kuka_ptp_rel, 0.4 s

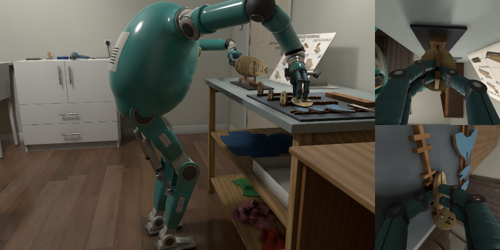R joints 54 99 -56 112 66 -105 148, 305 -597 834, -38 -66 -65, -24 -61 75, 3, tips 0 -11 145, 12 9 147, -12 9 146. L joints 70 65 -42 79 -43 80 5, 518 167 905, -21 -86 -46, 97 -24 1, 0, tips 0 9 145, 12 -8 146, -12 -8 146. Torso joints 407. Base. Camera -480 -1473 1017, 37 90 -24, 92 -38 -1

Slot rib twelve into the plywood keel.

R: PTP_REL {A1 0.05, A2 1.40, A3 0.40, A4 0.41, A5 0.70, A6 0.19, A7 -0.76}
R: GRIP(0.3)
